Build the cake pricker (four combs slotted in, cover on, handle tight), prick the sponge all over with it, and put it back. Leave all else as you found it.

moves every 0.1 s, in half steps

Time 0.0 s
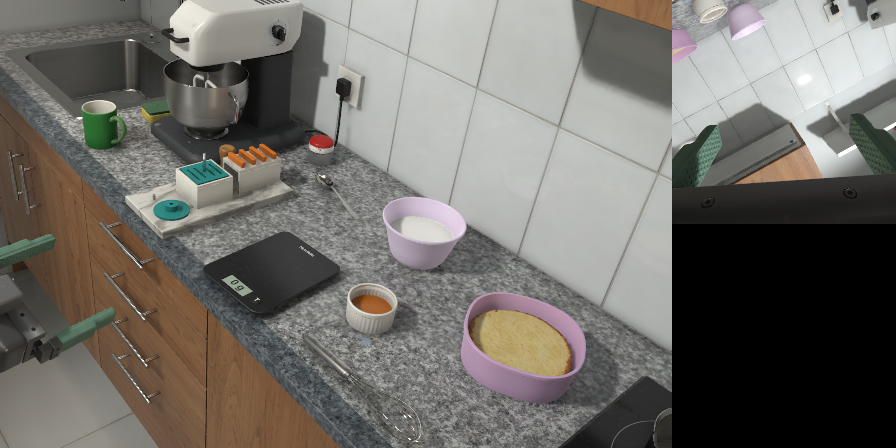C534 R438641403561507579428463559110e441602283

R502500499
B501502500
B504507500
B507513500
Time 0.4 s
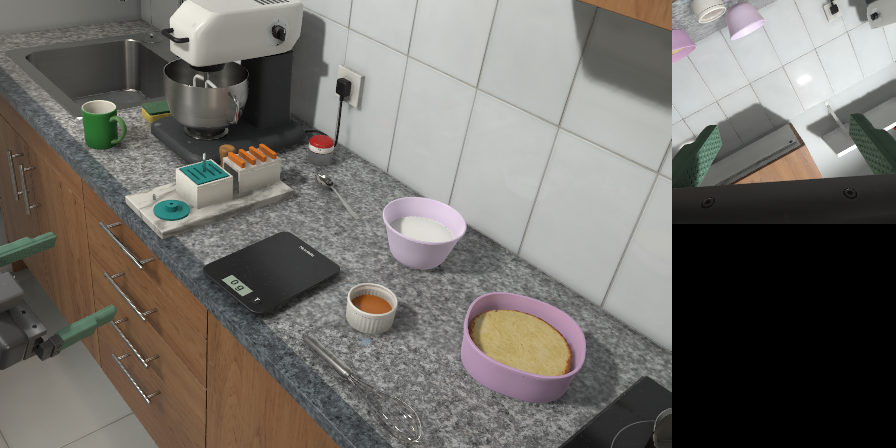C534 R438641404561507579428463559110e441602285

B511520500
B514527500
B517533500
R501500502 B520538500
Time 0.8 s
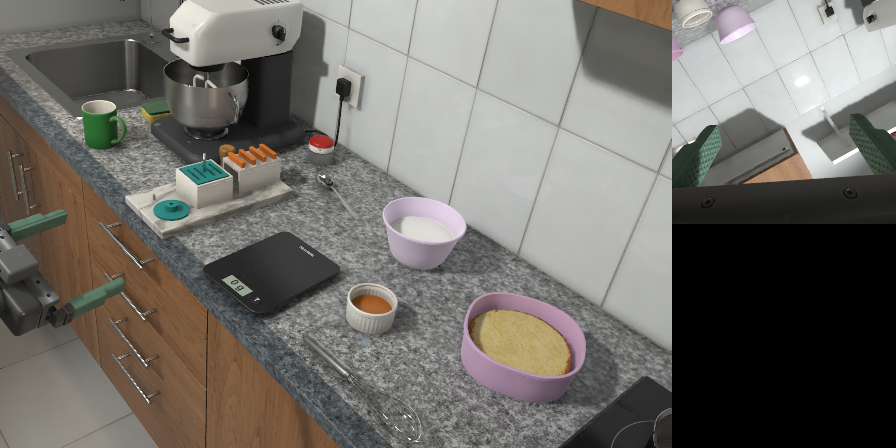C534 R437641420561507579428463559110e440602297

B523543500
B526548500
B528552500
B529555501
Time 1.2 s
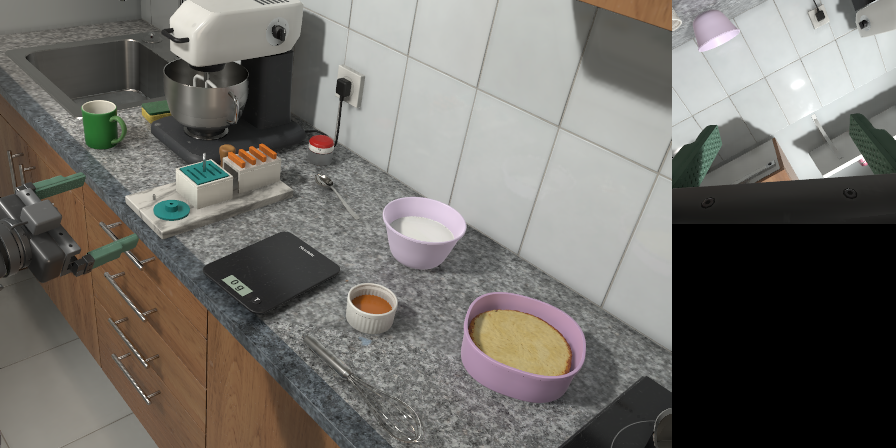C534 R435641444561507579428463559110e439602321

B531558501
B532561500
B533562500
B533562500
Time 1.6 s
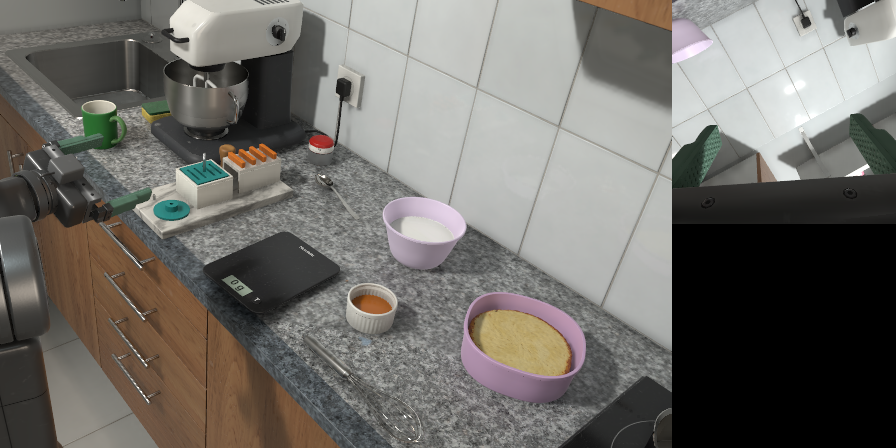C534 R433641475561507579428463559110e437602351

B533562500
B533562500
B532560500
B531558500
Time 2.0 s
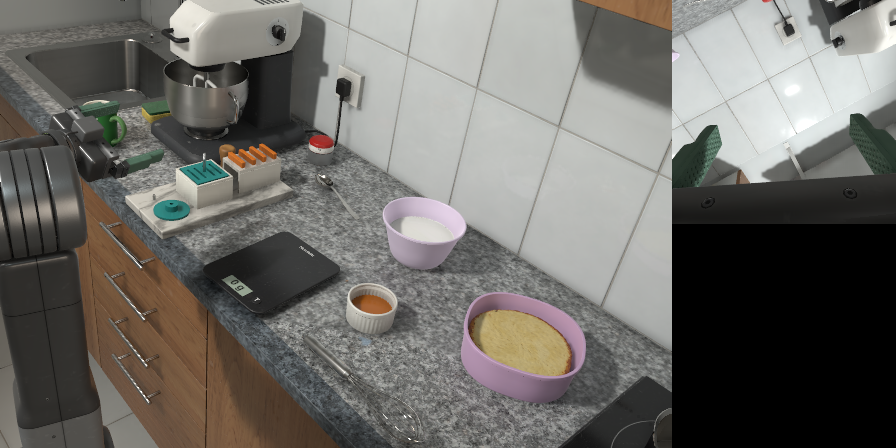C534 R431641506561507579428463559110e435602381

B529555500
B527551501
B525547501
B523542500
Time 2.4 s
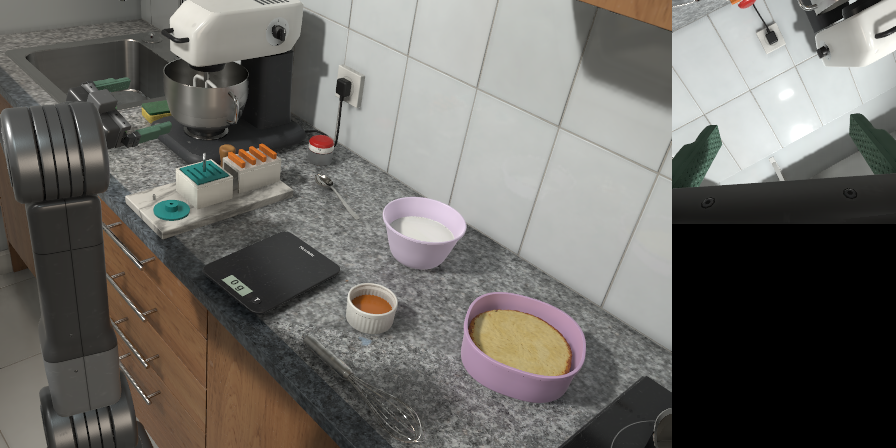C534 R430641530561507579428463559110e433602407

B520537500
B516532500
B513526500
B510519500
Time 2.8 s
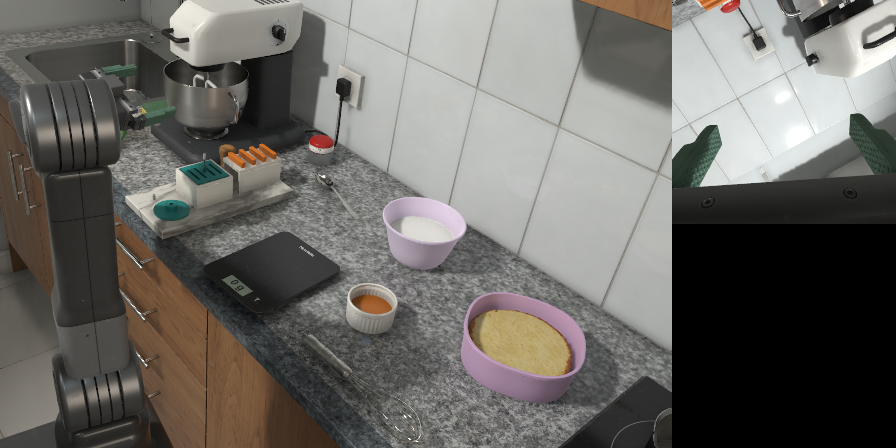C534 R429641545561507579428463559110e432602423

B507512500
B503506500
hold
hold
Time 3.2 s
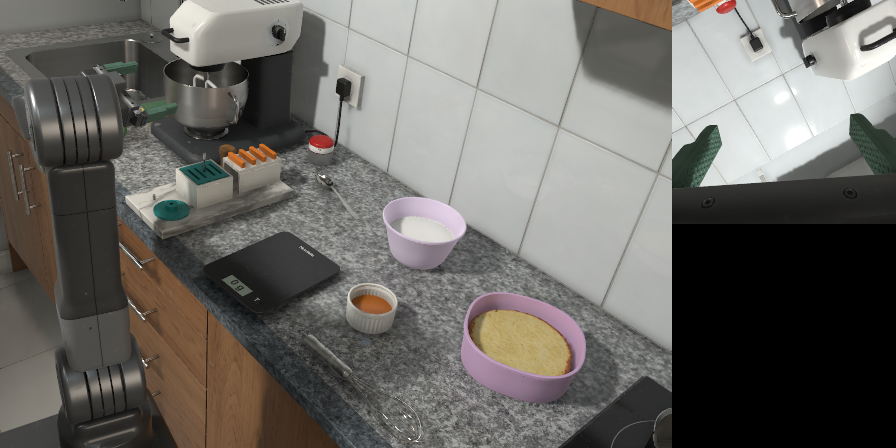C534 R429641548561507579428463559110e432602427

hold
hold
R509502501502504508462
R518504503505508517500
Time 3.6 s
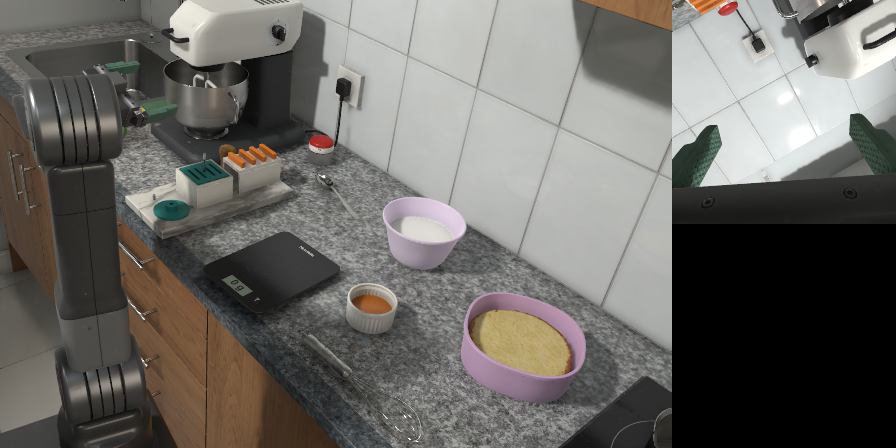C534 R430641548562509578431460560110e432602428

R527508506511512528500
R535512510516518539500
R542516512519524548500
R543518511523528552500
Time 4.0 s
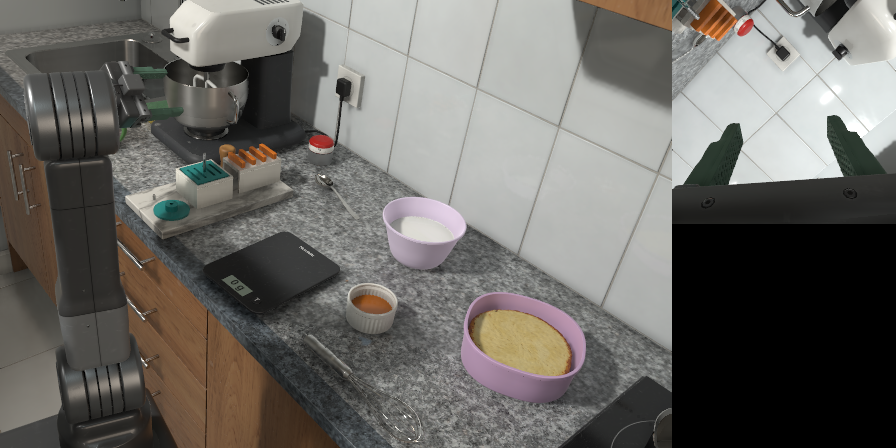C534 R437644550569520570457434561072e430602430

R543520510523530552500
R540522508524530551500
R536524508524532551500
R533526506524534551500
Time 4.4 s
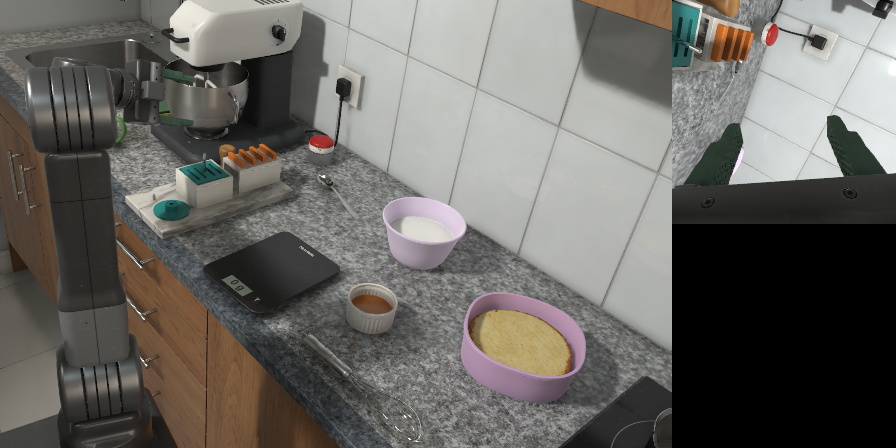C534 R446649553573536558501415552072e429602435

R531526505526534549500
R528526504525534547500
R525526505525536547500
R521528506525538547500
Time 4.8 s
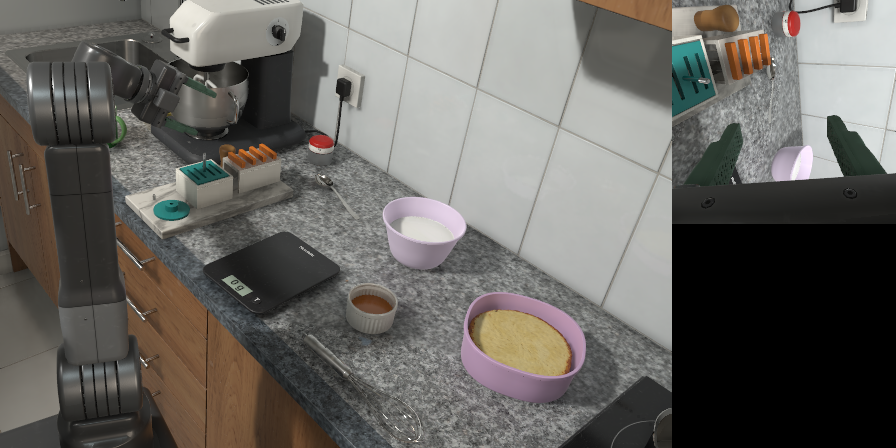C534 R451655554571552547544415528072e428603440

R518528505526538544500
R514528504526540544500
R512526505525540545500
R509524508524540543500
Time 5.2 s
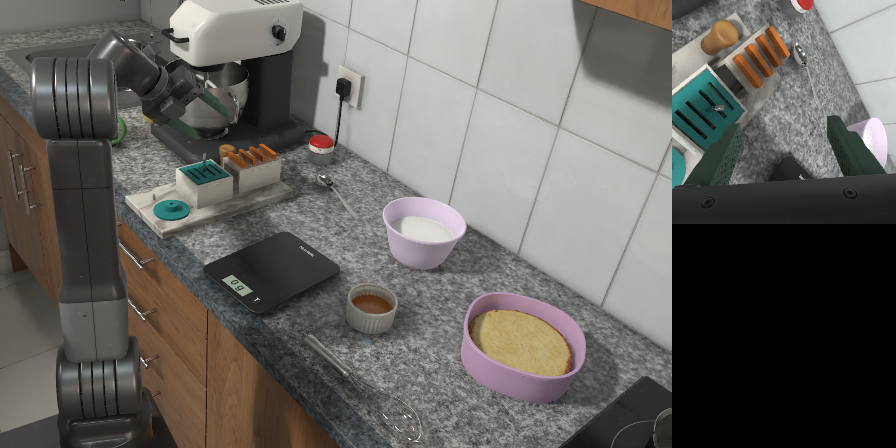C534 R454662556564567538574433494072e427603444

R507522508521542541500
R503524510521544541500
R499522511521544541500
R497522511521544541500
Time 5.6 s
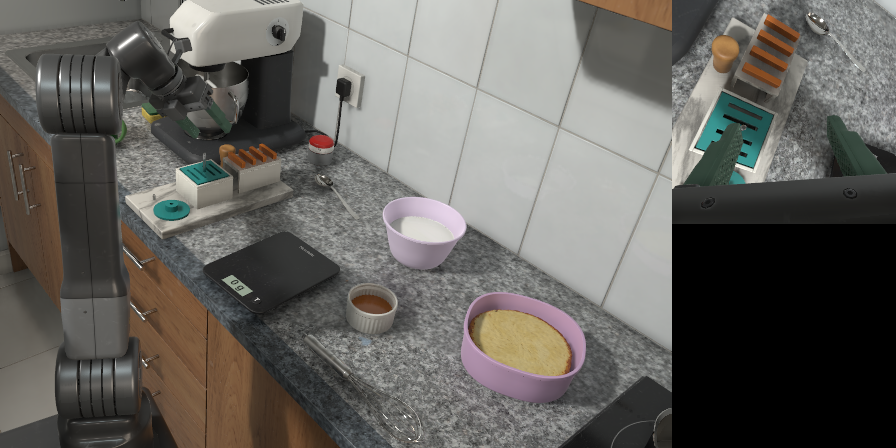C534 R454666558553579531583459463072e427604450

R495522512520546542500
R493522513517546541500
R492518513515540535500
R493514511513532529500
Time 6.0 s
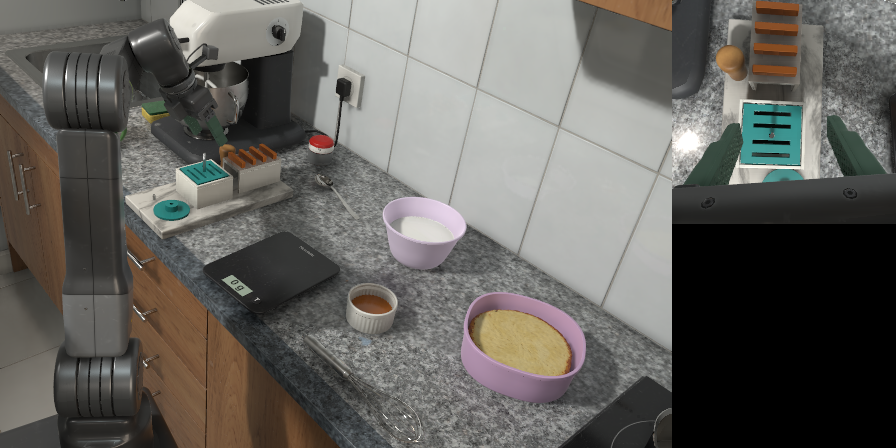C534 R453672562536589527571493430072e428605455

R495508506509522520500
R497504503504514511500
R498502501
hold
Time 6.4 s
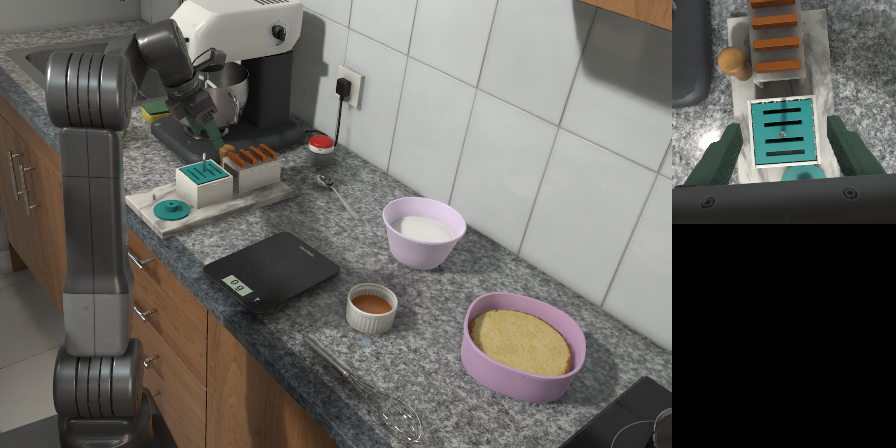C534 R452673563532591526565500424072e428605456

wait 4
R501498497
hold
R501498496
hold
hold
hold
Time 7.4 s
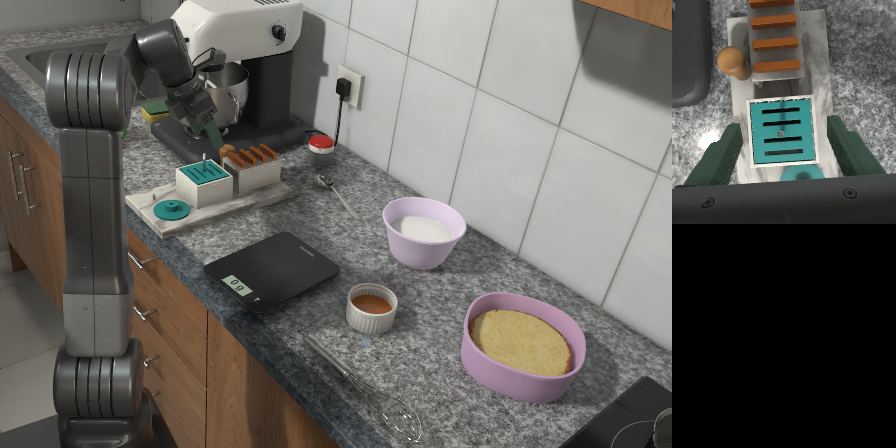C534 R452673562532591526565500424072e428605456

R513504508501500502490
R526508521
R541514537
R554518546
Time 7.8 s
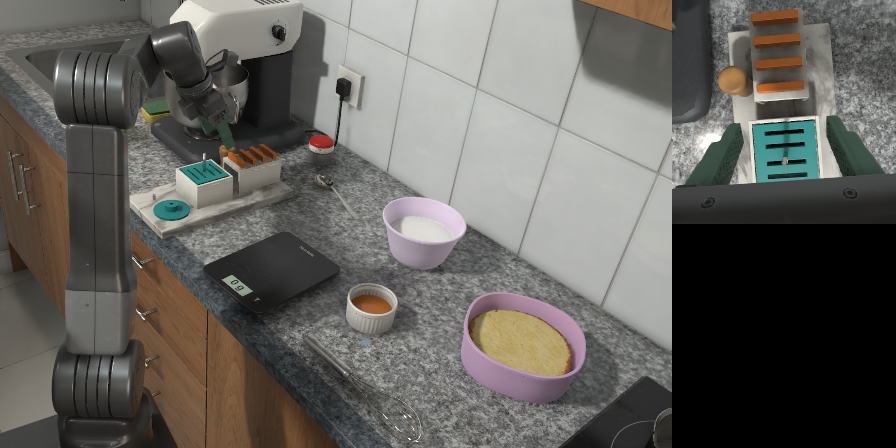C534 R458675569531591526565500424062e429607461

R563522554
R564524555502500499500
R552526545
R537528530
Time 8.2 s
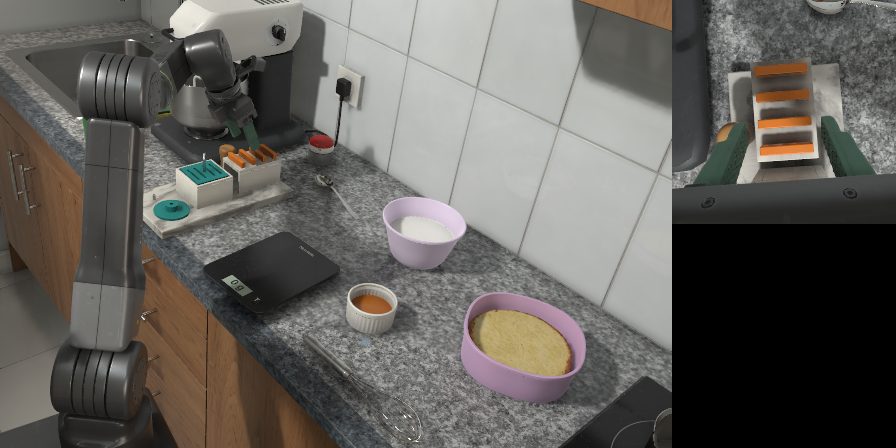C534 R471681580531591527565500424062e433612474

R520532517
R506536506
R502534499
R501530497502502499488
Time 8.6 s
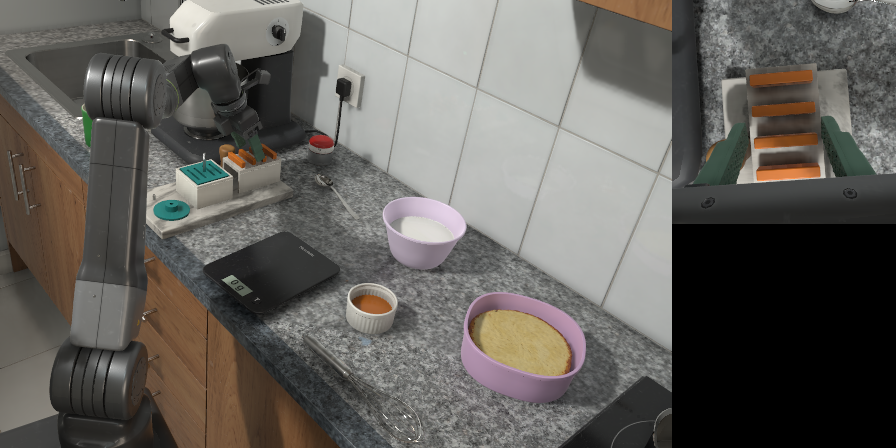C534 R473689582531591527565501424062e434614478

R499518498
R499506496500500500500
R499500498
hold
R499500498500500500494
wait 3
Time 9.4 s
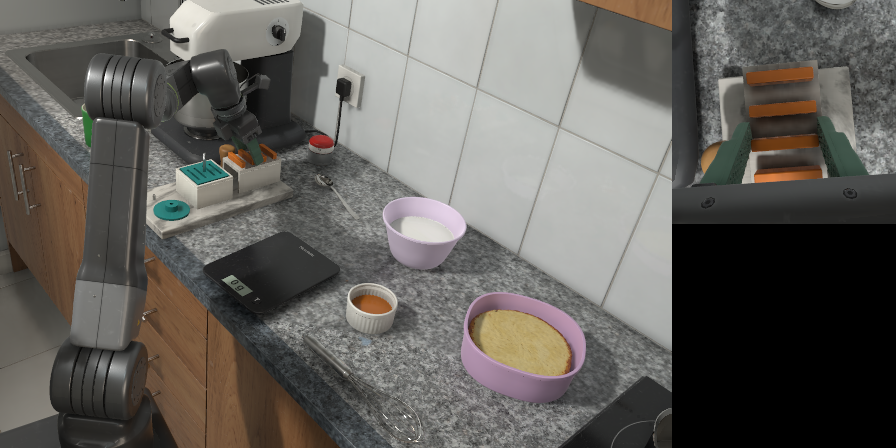C534 R473691581531591527564501423055e434614479

R499484498
R499464498
R501440497
R501426496
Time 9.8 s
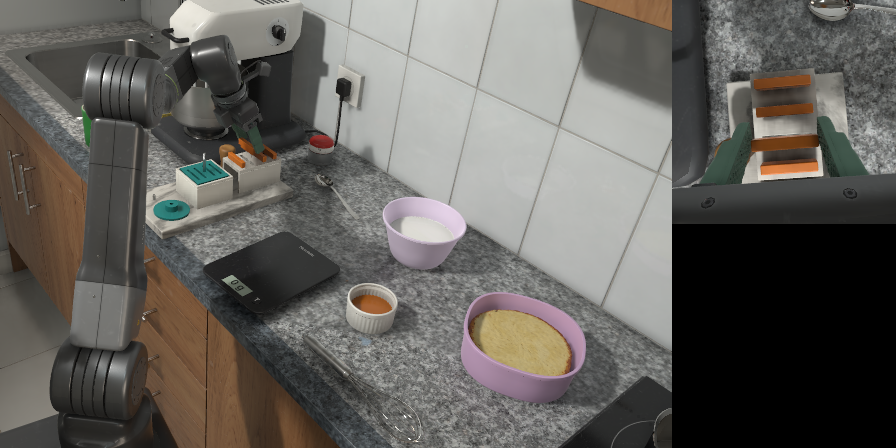C534 R473681582531591527564501423055e434613477

R496428493
R488440489
R474462477
R459480463
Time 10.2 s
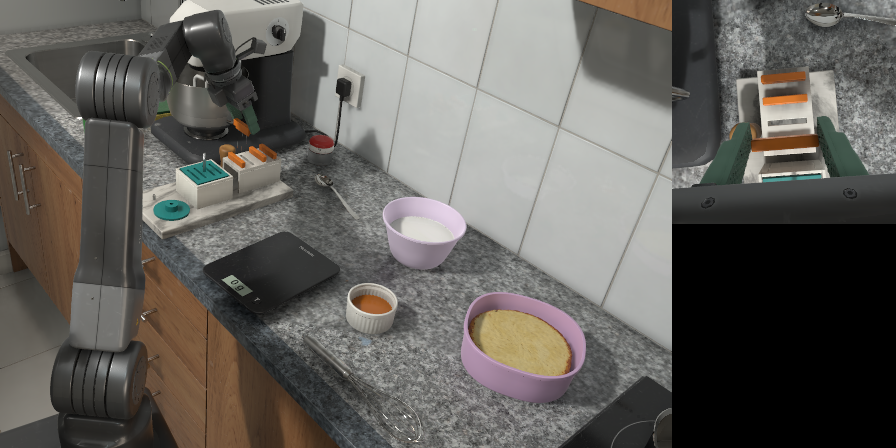C534 R468671578531591527564501423055e433611473

R448492454
R445498450
R456508459
R471518474
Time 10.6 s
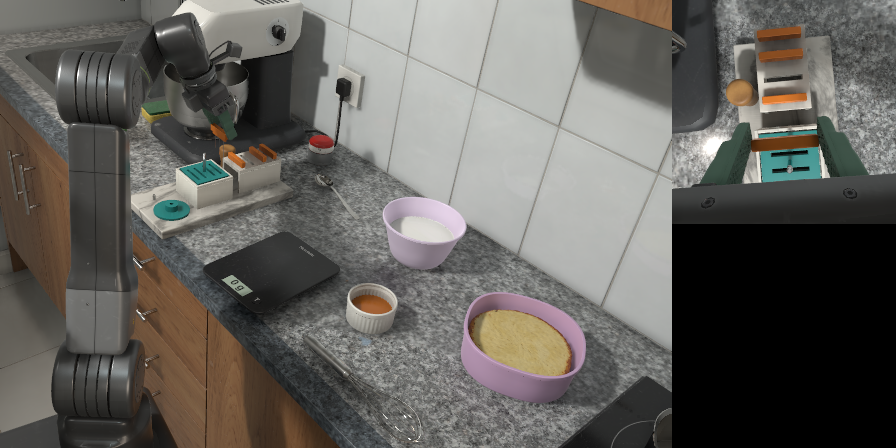C534 R458671569532591527564501423055e429607463

R485526486
R496528495
R501518497
hold
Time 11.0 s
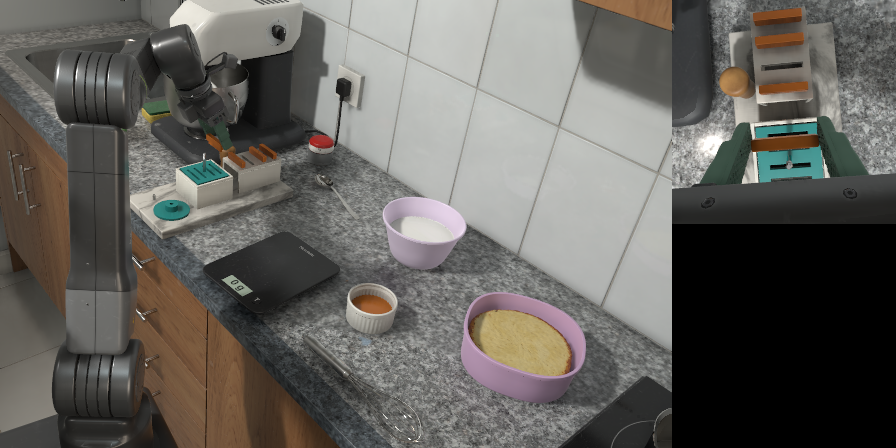C534 R457676568531591527564501423055e429607462

hold
hold
R501512497
R504526499
R504538499
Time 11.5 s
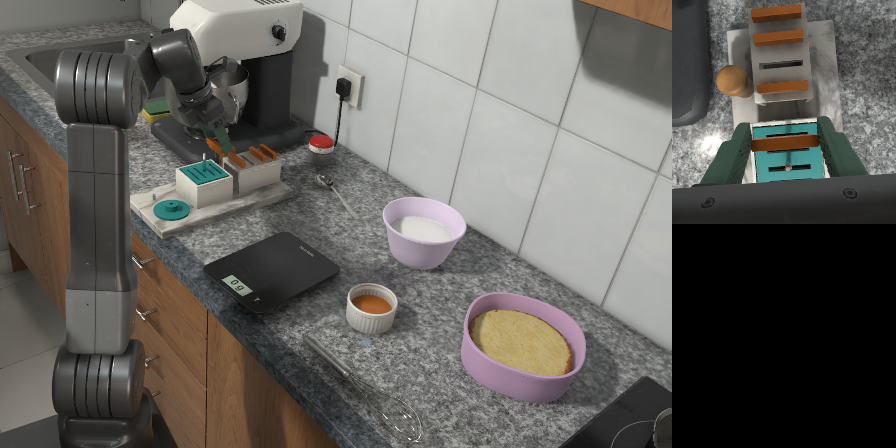C534 R457679568531591527564501423055e429607463

R501544497
R499540498
R499530498
R501522496
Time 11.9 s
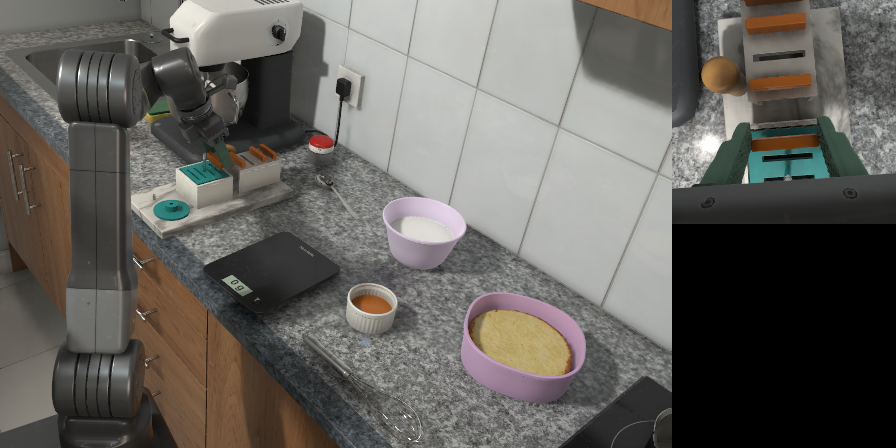C534 R457688568531591527564500423055e429608465

R501516497500500500510
R499510498500500500507
R499506498
hold
